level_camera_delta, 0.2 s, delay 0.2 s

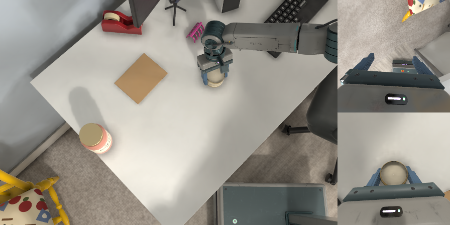R 162 1123 411, 13 94 -31, -93 0 -38, 67. L -239 1043 -395, 0 100 0, 1 0 100, 110. Camera 1147, 0 97 24, 100 0 0

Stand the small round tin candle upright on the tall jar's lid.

R498483499500502500483 L500500500500500500500
